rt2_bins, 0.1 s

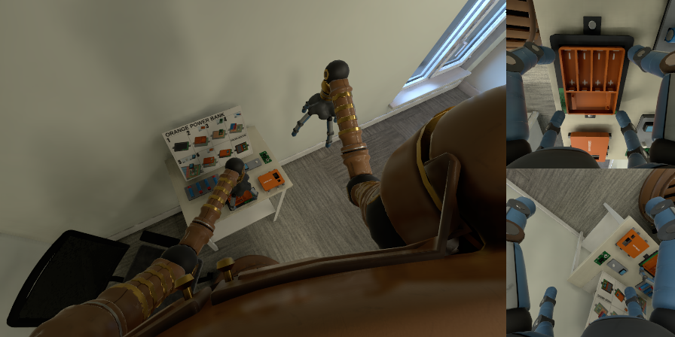R 595 -537 315, 0 0 -100, 0 100 0, 195, tips 0 -110 179, 109 0 179, 0 109 179, -109 0 179. L 526 -119 35, 0 0 -100, 63 78 0, 144, tips 0 83 179, 80 0 179, 1 -80 179, -80 1 179. Base. Camera 98 -28 1086, 45 -18 -87, -37 -93 0

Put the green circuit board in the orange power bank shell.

0 128 128 128 128 128 128 0 128 128 128 128 128 128 128 128 128 128 128 128 128 128 135 128 128 128 58 128 127 128 128 128 128 128 128 128 128 128 128 128 128 128
